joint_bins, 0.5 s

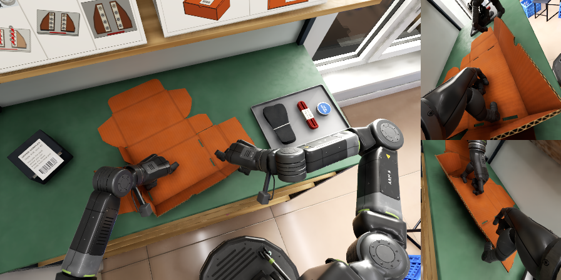R joints 83 60 -66 137 54 -73 53, 445 -147 893, 16 7 -99, 90 41 17, 30, tips 16 16 107, 16 78 107, 6 43 74, -10 40 66, -21 39 59. L joints 96 30 -85 81 110 -63 -42, 549 45 849, 1 1 -100, -5 100 0, 29, tips 16 -16 107, 16 -77 107, 6 -44 74, -9 -40 66, -21 -39 59. Torso joints 177. Base. Camera 308 65 1652, 29 -26 -92, -61 -79 3

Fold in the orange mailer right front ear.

137 109 129 82 169 155 55 79 128 128 128 128 128 128 128 128 128 128 128 128 128 128 128 128 128 128 128 128 128 128 82 128 128 128 128 127 128 128 128 128 128 128 128 128 128 128 128 128 128 128
